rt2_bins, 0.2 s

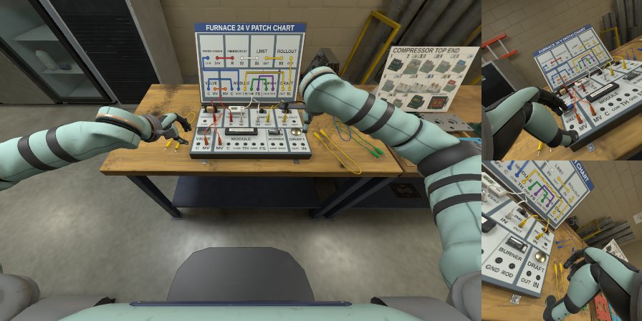R 533 -220 200, -5 -11 -99, 92 -40 0, 36, tips 13 6 95, 13 73 95, 5 36 63. L 479 172 207, 17 -35 -92, -99 -6 -16, 37, tips 13 -15 104, 20 -64 105, 5 -64 105. Base. Head 0 49. Camera 119 0 571, 58 0 -81, 0 -100 0

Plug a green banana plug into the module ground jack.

0 131 123 126 136 124 101 143 128 128 128 128 128 128 128 128 128 128 128 128 128 128 128 138 128 128 128 128 128 128 128 128 128 128 128 128 128 128
